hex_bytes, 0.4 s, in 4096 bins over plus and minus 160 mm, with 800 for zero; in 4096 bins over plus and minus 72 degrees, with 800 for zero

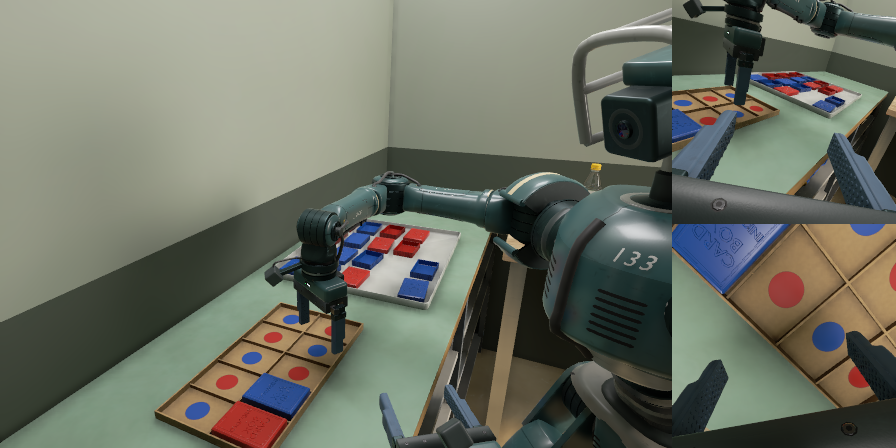R -31 458 675, -1 100 0, -58 -1 82, 103. L 109 406 440, -17 0 99, 99 0 17, 80. Base. Camera 549, 0 34 94, 100 0 0

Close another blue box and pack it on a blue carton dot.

2B89E88268078029C210B80080080080080080046D800800800
